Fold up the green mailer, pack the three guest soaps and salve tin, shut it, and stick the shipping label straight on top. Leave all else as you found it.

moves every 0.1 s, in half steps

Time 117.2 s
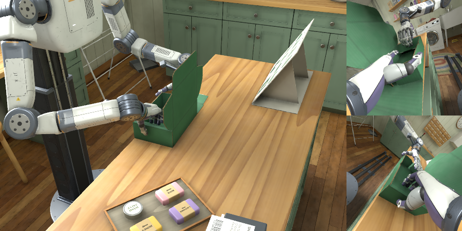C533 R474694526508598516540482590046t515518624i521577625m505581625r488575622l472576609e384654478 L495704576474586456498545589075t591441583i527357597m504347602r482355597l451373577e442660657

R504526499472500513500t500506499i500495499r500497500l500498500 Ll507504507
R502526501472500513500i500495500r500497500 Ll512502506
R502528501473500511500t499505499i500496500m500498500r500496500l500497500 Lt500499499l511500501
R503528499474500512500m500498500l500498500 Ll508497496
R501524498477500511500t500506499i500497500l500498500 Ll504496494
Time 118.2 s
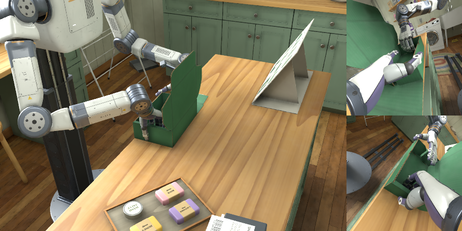C533 R473701524495599489540512591027t515527623i521568625m505570624r488568622l472570609e393653479 L496704576474586456498545589074t592441582i527357597m504347602r482355597l464373580e442660656

Rt501512497i500494498m500496499
R501500503t501513497i500493499r500498500l500498500
Rt501514497i500493499m500497500r500498500l500498500
R501502503i500493499
R499502502t500513496i500492498m500497500r500497500l501497500
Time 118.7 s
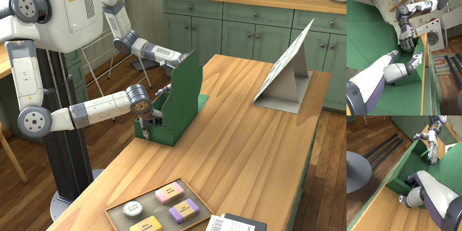C533 R473701524495599488541513591015t515534623i521563624m505566624r488564622l472567609e393653479 L496704576473586456497545589075t592441582i527357597m504347602r482355597l464373580e442660657

R500502500t500513496i499491498m500496499r500497500l501496500
R500500500505500498500t501514495m500496499r500497500
R499500497510500495500t501513496i499492497m500496499r500497500l500497500 Lt499499501l493502502
R497498497515500493500t501513495i500491497m500497499 Ll489502500
R498496495518500492500t502514495i500490496m500497499r500498500l500498500 Ll489501499
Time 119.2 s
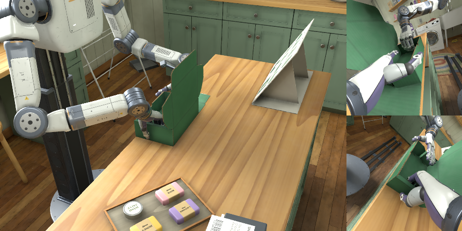C533 R473702523498600494541507591006t515540621i520560624m505561623r488560622l473562609e390653479 L496704576473586456498545589075t592442582i527357597m504347602r482355597l458374581e442660657

R498496493520500490500t502515495i500488496m500496500r500498500 Ll491500497
R499498491522500491500t502515494i499487495m500496499r500496498 Ll498498495
R499500491522500491500t502516494i499485495m500494499r500495498l500498500 Ll506497497
R498500493520500490500t502517493i499483494m500493497
R498500495515500495500t502518492m500493497
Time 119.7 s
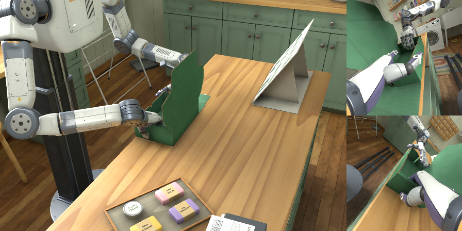C533 R473701523506599512540486590004t515541622i520559625m505560624r487559622l472561610e384653478 L496704576473586456497545589074t592441583i527357597m504347602r482355597l457372577e442660657

Rt503520491i500482493m500492497r501495498l501497499 Ll504504506
Rt503521491 Ll505506509
Rt503522490i500481492m500492496 Ll505506508
Rt503523489m500492496 Ll502500501
Rt503524489r500495498l500498500 Ll498496495
